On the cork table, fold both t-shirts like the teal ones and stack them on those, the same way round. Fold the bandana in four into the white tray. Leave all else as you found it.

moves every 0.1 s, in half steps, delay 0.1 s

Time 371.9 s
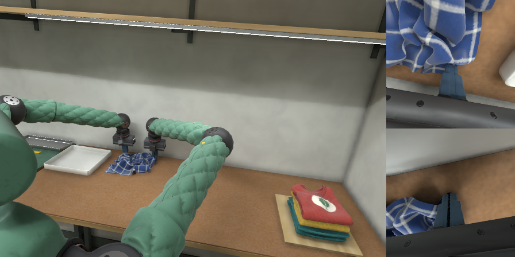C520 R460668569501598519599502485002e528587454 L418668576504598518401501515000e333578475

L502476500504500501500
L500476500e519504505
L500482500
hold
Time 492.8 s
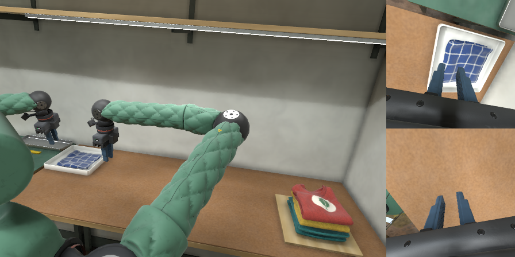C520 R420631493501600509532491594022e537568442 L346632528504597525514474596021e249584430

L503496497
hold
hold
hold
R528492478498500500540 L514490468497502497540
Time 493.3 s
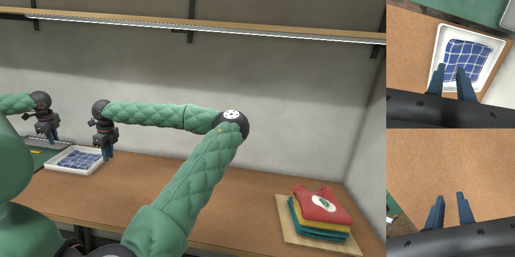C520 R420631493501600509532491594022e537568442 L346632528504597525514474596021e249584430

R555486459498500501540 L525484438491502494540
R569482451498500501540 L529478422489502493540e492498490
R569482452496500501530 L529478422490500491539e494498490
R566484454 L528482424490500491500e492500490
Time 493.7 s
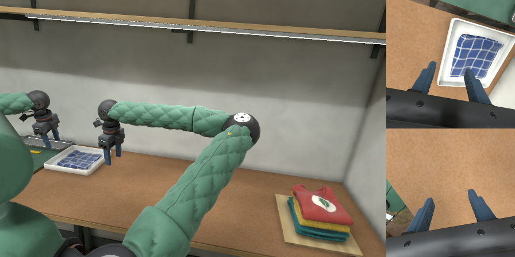C520 R429629486501600507532493594069e547569436 L350630518507598521515478597061e247584428

R564486454496500501500 L528484426488502491500e494504492
R564486454494500501500 L528482426488502491500e496500493
R567484452 L529482422487502493500
R567482452496500499500e553506451 L529480422489502493500
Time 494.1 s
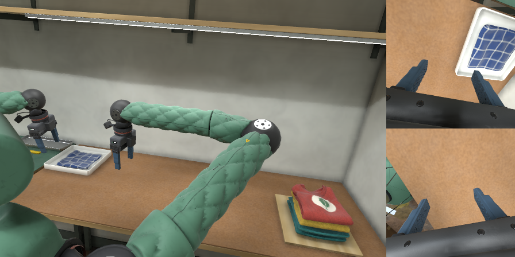C520 R443626477500600504532496595080e559570426 L355626503514598513514485598080e244584424

R564484454496500501500e548508452 L528480424490502491500
R567484452494500501500e551514448 L529480422488500491500
R562486455e546516451 L527482428487500493500
R541490473 L517488455
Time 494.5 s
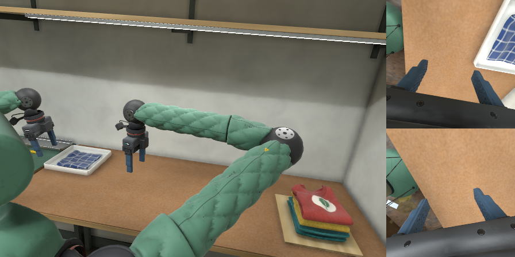C520 R456623467500600501532499595080e571571414 L361623487519598506514491599080e242583420

R515494489 L506494485497502497500
R500498498
hold
hold
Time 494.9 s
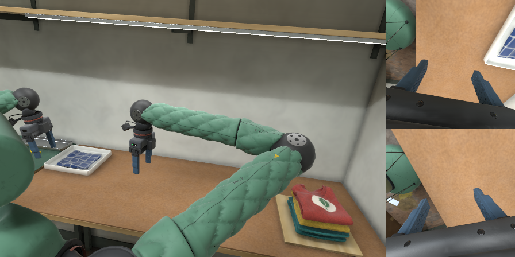C520 R461622464500600501532500595080e575572409 L363622481522598502515495599080e242584420

hold
hold
L503496497
hold
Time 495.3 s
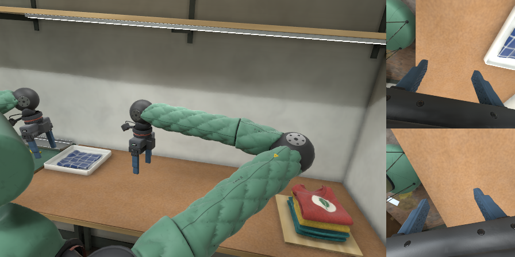C520 R461622463500600500532500595080e575572409 L363622481522598502515495599080e242583420

hold
hold
hold
hold
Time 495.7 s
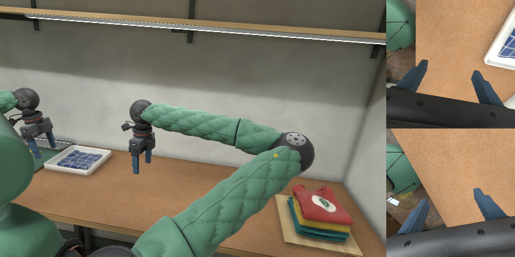C520 R461622464500600500532500595080e575572409 L363622481522598502515495599080e242583420

hold
hold
hold
hold
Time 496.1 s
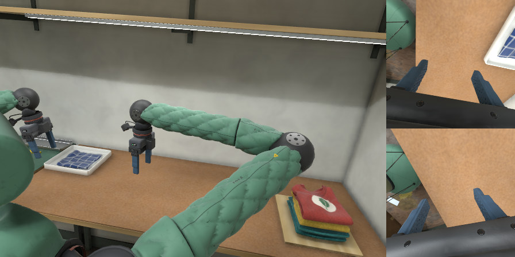C520 R461622464500600500532500595080e575572409 L363622481522598502515495599080e242583420

done
